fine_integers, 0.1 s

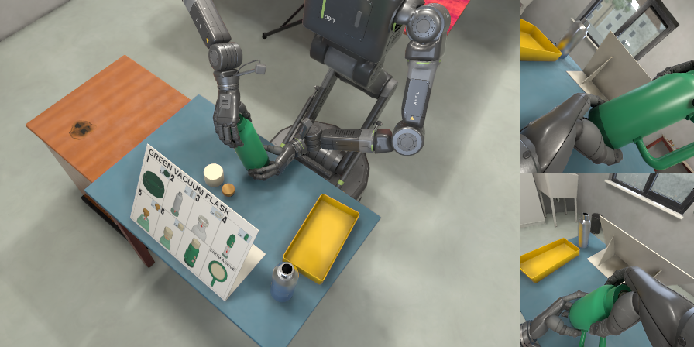R 487 -47 961, -17 28 -94, 93 35 -7, 72, tips 16 0 125, 21 85 125, 4 89 125, -13 86 121, -27 84 109. L 468 -23 816, 58 -81 -4, -81 -58 -3, 79, tips 13 -1 124, 23 -96 125, 6 -95 125, -10 -42 56, -22 -42 51. Base. Camera 1032 419 1926, -42 -30 -86, -62 79 2
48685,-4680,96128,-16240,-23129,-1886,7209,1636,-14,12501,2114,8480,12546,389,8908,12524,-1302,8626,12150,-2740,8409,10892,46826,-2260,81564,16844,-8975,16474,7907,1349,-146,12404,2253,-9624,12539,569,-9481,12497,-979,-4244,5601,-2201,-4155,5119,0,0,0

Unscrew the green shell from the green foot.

48712,-4662,96360,-16246,-23146,-1911,5745,1659,4479,11919,2015,6064,12227,453,7499,12326,-1209,7857,12085,-2744,8411,10891,46753,-2179,81501,16866,-8987,16462,9600,1550,1163,12304,2298,-10272,12490,563,-10439,12497,-979,-4194,5951,-2151,-4005,5419,6,-4,0
